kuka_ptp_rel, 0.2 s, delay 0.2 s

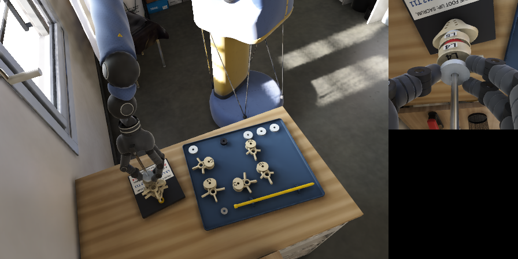R joints 38 127 -65 97 -48 17 31, 308 -1034 174, 25 -21 -94, 67 74 1, 26, tips 0 -25 176, 15 24 178, -15 23 178. Torso joints 504. Base. Camera 742 -1154 935, -46 37 -81, 74 67 -11

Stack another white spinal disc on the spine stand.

GRIP(29.5)
SET_thumb({thumb_x 0.0, thumb_y -7.0, thumb_z 1.2})
SET_index({index_x 0.0, index_y 5.9, index_z 1.1})
SET_middle({middle_x 0.0, middle_y 5.4, middle_z 1.0})
